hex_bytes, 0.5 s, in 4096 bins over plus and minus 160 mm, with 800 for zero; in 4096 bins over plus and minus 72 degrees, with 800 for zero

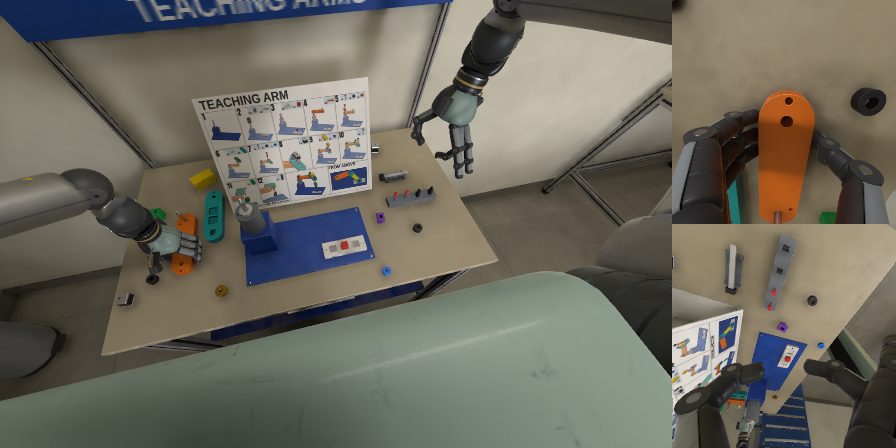R 229 415 454, -22 96 -16, 60 0 -80, 40, tips 0 -30 129, 23 103 129, 0 28 131, -23 102 129. L -449 648 268, -1 100 1, -97 0 -23, 55, tips 0 38 145, 23 -35 146, 0 -35 146, -23 -35 146. Base. Camera 1486, 0 86 51, 100 0 0

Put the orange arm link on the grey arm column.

800800800800800800AE48008008008008008008008008008008008008027FA7DB800800800B7F8006977938008B77DC8008C57D98008BD7D9800800800
